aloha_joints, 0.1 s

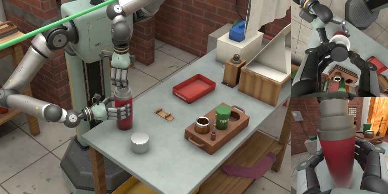R joints -6 50 -6 121 -46 33 131, 414 -100 126, 16 99 0, 99 -16 -1, 70, tips 0 -46 145, 23 42 146, 0 42 146, -23 42 147. L joints 131 -2 -101 97 -71 40 140, 413 -98 244, 0 -1 -100, -63 78 -1, 42, tips 0 30 145, 23 -18 146, 0 -29 147, -23 -19 147. Torso joints 624. Base. Camera 1588 -788 1171, -66 45 -60, 57 82 0
[2.295, -0.029, -1.758, 1.688, -1.244, 0.692, 2.448, 0.33, 0.000, 0.030, 0.145, 0.023, -0.018, 0.146, 0.000, -0.029, 0.147, -0.023, -0.019, 0.147, -0.097, 0.869, -0.113, 2.113, -0.800, 0.568, 2.278, 0.56, 0.000, -0.046, 0.145, 0.023, 0.042, 0.146, 0.000, 0.042, 0.146, -0.023, 0.042, 0.147, 0.624, 0.000, 0.000, 0.000]

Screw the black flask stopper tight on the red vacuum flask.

[2.331, -0.030, -1.797, 1.703, -1.181, 0.716, 2.090, 0.21, 0.000, 0.010, 0.139, 0.023, -0.008, 0.143, 0.000, -0.018, 0.144, -0.023, -0.007, 0.143, -0.097, 0.869, -0.114, 2.112, -0.799, 0.569, 2.276, 0.44, 0.000, -0.017, 0.140, 0.023, 0.026, 0.144, 0.000, 0.026, 0.144, -0.023, 0.024, 0.145, 0.624, 0.000, 0.000, 0.000]
